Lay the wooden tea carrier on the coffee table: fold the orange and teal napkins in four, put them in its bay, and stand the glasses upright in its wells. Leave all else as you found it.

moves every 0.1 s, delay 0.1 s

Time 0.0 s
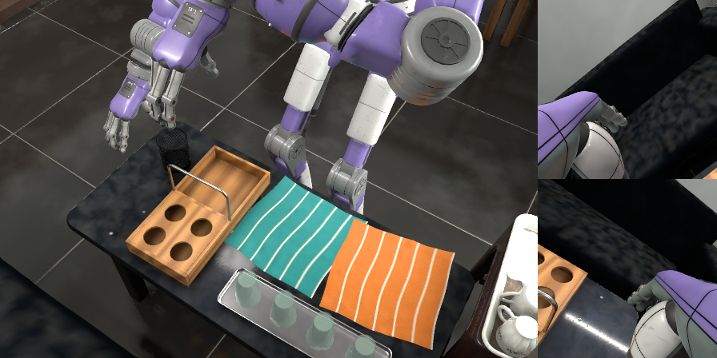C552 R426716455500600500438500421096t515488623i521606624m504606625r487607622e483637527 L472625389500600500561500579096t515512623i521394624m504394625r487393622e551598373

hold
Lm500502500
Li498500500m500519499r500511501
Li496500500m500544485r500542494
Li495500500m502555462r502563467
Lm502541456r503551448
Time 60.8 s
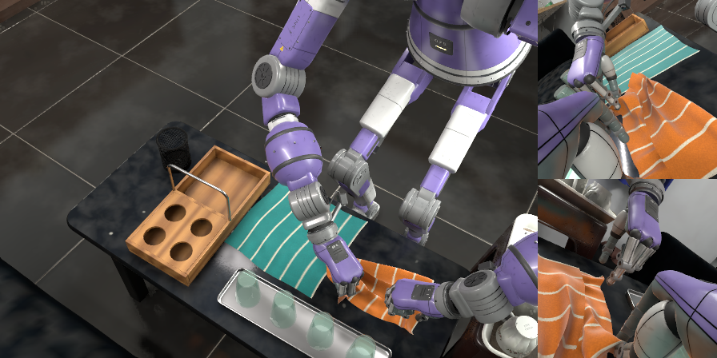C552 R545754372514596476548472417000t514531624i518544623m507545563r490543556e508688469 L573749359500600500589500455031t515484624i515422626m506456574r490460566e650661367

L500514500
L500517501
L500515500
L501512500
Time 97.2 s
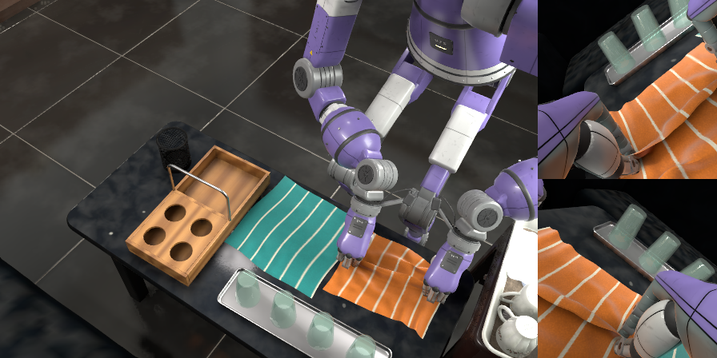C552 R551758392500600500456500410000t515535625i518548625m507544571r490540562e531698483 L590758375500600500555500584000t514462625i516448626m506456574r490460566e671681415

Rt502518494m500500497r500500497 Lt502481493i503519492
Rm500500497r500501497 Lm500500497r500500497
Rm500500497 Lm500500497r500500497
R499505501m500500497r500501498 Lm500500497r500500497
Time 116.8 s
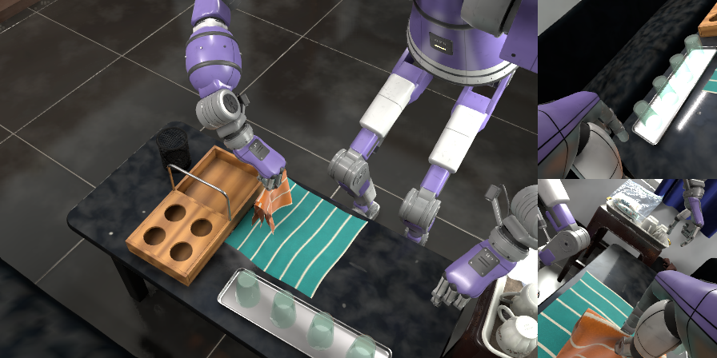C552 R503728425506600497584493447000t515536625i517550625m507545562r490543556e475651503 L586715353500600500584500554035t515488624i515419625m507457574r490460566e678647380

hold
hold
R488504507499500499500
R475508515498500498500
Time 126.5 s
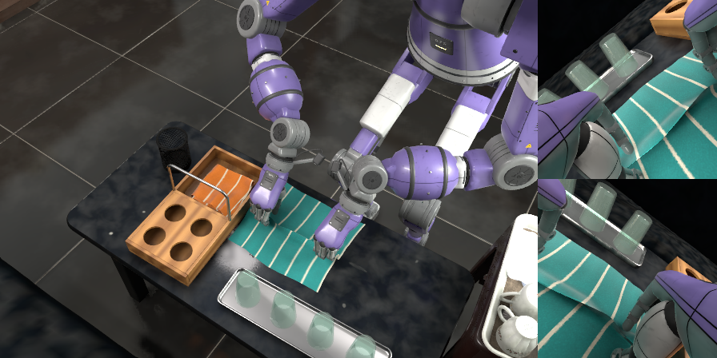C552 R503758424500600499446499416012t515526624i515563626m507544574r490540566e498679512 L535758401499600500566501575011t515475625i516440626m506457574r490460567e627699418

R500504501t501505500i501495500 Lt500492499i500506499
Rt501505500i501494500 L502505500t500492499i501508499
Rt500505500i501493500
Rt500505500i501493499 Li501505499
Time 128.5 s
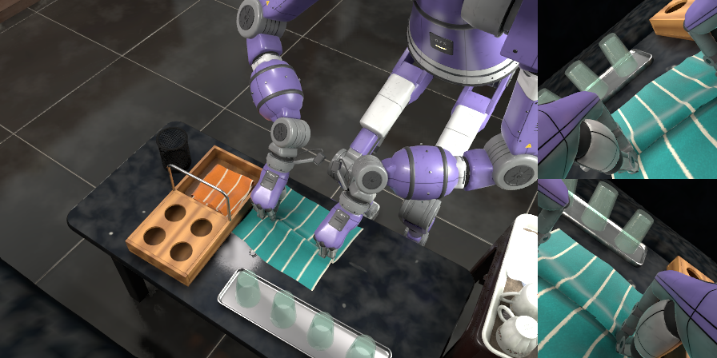C552 R504758424500600500446500416000t514537624i519545624m507544565r490541557e498679512 L535758401499600500566500575000t514461626i518452625m506456569r490460561e627699418

Rr500501499 Lm500500497
Rr500502499 Lm500500497r500499497
R498502501 L501501498m500500497
R499494501 L501494498
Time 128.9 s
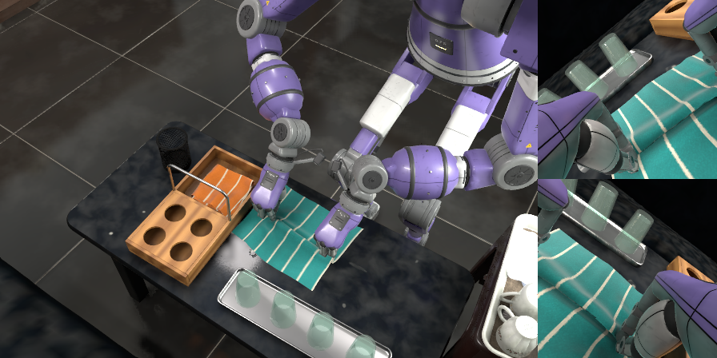C552 R504758424500600500446500416000t514537624i519545624m507545563r490543556e498679512 L535758401499600500566500575000t514460626i517452625m506456565r490459557e627699418

R499486500 L501486499m500499498r500499499
R500481500 L500482500r500498499
R499482500 L500483500m500499499
R500486500 L500485500
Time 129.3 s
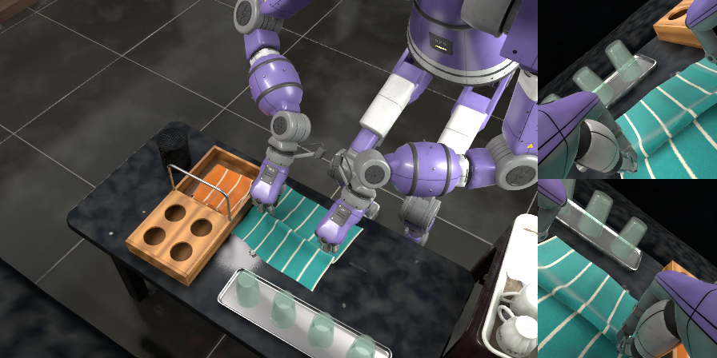C552 R503753425500600500446500416000t513538624i518546624m507545563r490543556e496677513 L536753401499600500566500575000t513459626i517452625m506456563r490457556e628699418

R500489500 L500489500t503488496i501506498
R500494500t504516495i501490496 L500494500m500500502r500501502
Lt503490496m500501503r500501503
Rt503514496i500491496 Lt502497499i499501500m500501504r500501504
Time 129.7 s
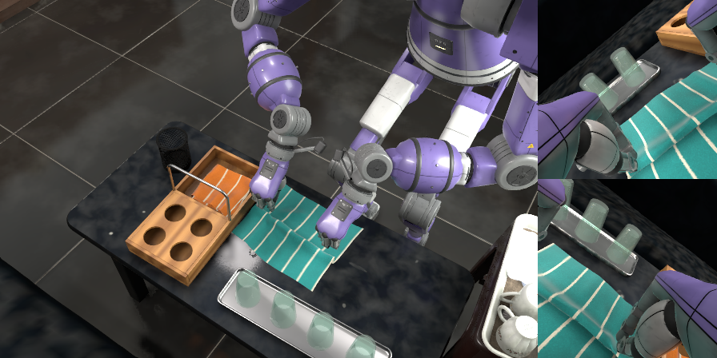C552 R503749424500600500446500416000t513539624i519547624m507545563r490543556e495676514 L536748401499600500566500575000t513459625i518450625m506455564r490457557e628699418

Rt502505499i498499499m500500499 Lt502498499i500499500m500501505r500501505
Rt502502499i499502500m500499502r500499502 Li500498500m500500506r500502505
Rt503504499i501499500m500499504r500498504 Lm500500505r500501504
Rm500499505 Lm500500504r500501503
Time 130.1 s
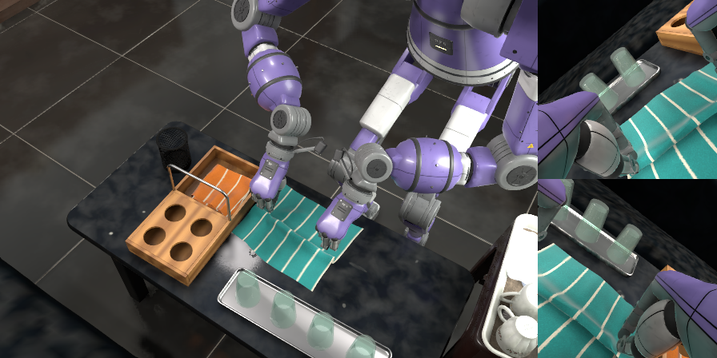C552 R503749424500600500446500416000t513539624i517550625m507544564r490543557e495676514 L536749401500600500566500575000t514462625i518451625m506456570r490459563e628699418

Rt502504499r500499503 Lt501496499r500500502
Lm500500502r500500502
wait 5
Ri500498499 Li500497501
hold
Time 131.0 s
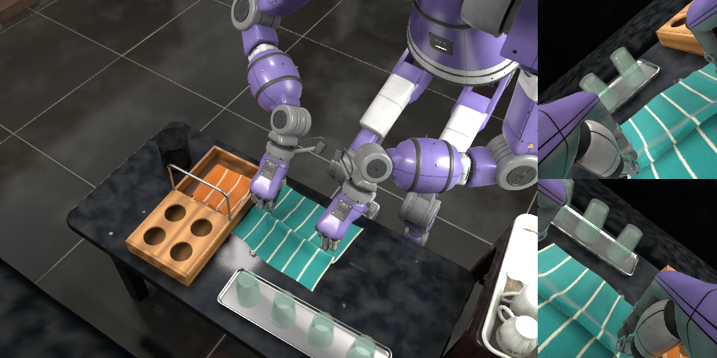C552 R503749424500600500446500416000t514539624i518550625m507544568r490541560e495676514 L536749401500600500566500575000t514462625i518451625m506457574r490460566e628699418

Rt501503499
Lt501494498i500502499
Lt501493498i500504499m500500498r500500498
Lt501495498i500502499m500500497r500500497
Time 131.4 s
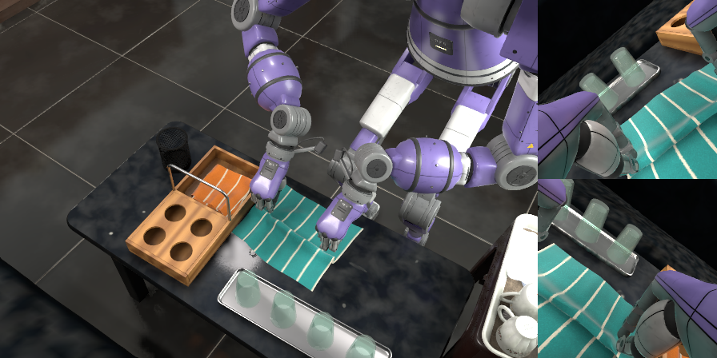C552 R503749424500600500446500416000t514539624i518550625m507544568r490541560e495676514 L536749401500600500566500575000t514460625i518449626m506457574r490460566e628699418

Lt501497499i500499500m500500498r500500499
Lt501494498i500503499m500500499r500500499
Lm500500499r500500499
R500501500t501499499i500502500m500500501r500500501 L500502499t501499499i500500499
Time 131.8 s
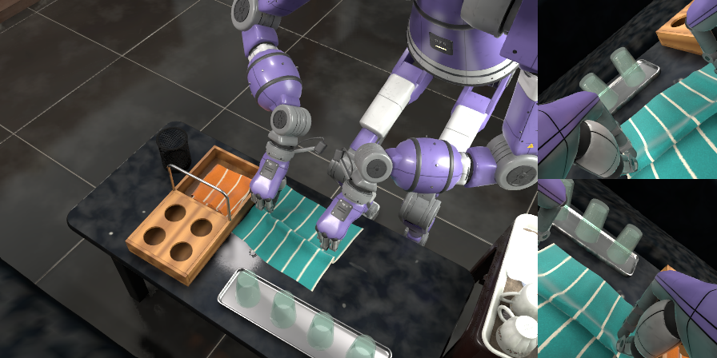C552 R503749424500600500446500416000t514539624i518550625m507544568r490541560e495676514 L536749401500600500566500575000t514459624i517448626m506456572r490460564e628699418

R500503500t501488500i498515502m500500504r500499503 L499504499t501512501i499487502m500500501r500500501
R500505500t501477500i498526501m500500506r500499505 L498505498t501523500i498477501m500500503r500500503
R500505500t500478500i498526500 L498505498t501525500i499475500
R500504501t500486500r500500503 L499504498i499484498
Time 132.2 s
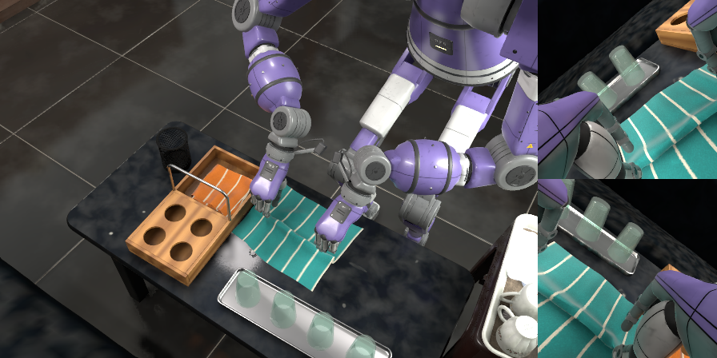C552 R503750424500600500446500416017t514523624i516568627m507544573r490540564e495676513 L535750400500600500566500575015t514474625i516432627m506457573r490460565e628699418

R500504501 L499504499t500507500
R500503500 L499504499t500502500
R500503500 L499504499
R500503500i500499500 L499503499
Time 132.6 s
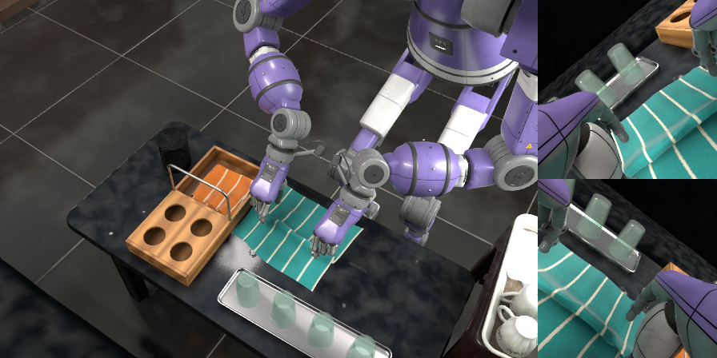C552 R503752425500600500446500416032t514514624i515580626m507544574r490540566e496677513 L535752400500600500566500575032t515486625i515421625m506456574r490460566e627699418

R500503500t501501500 L499503499t500499500i500501500
R501503500 L499503499
R501503500 L500503499
R500503500 L500503499
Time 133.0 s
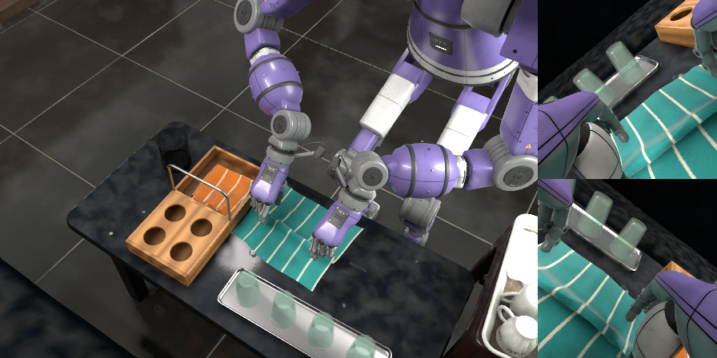C552 R504753425500600500446500416031t515515624i515579626m507544574r490540566e497677513 L534753399499600500566500575031t515485624i515421625m506456574r490460566e627699418

R500502500 L500503499
R500502500 L499502500
hold
hold
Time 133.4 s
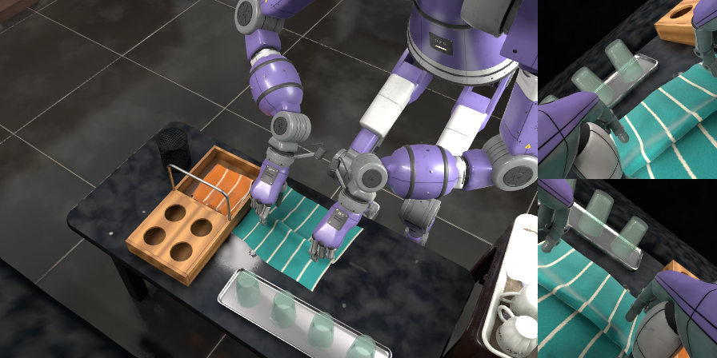C552 R504754425500600500446500416031t515515624i515579626m507544574r490540566e497678513 L534754399500600500566500575031t515485624i515422625m506456574r490460566e626699418

hold
R500502500 L500502500
R499506500 L500505500
R499508500 L500508500
R500508500 L500508500
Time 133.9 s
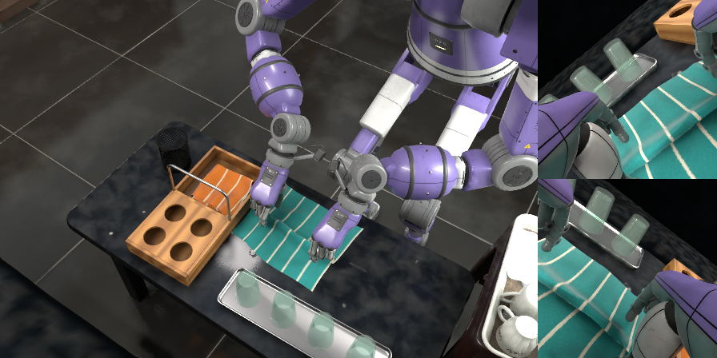C552 R503756425500600500446500416031t515515624i515579626m507544574r490540566e497678513 L534756399499600500566500575031t515485625i515422625m506456574r490460566e626699418

R500506501 L500506500
R501503500 L500504500
R500502500 L500502500
R500502500 L500502500
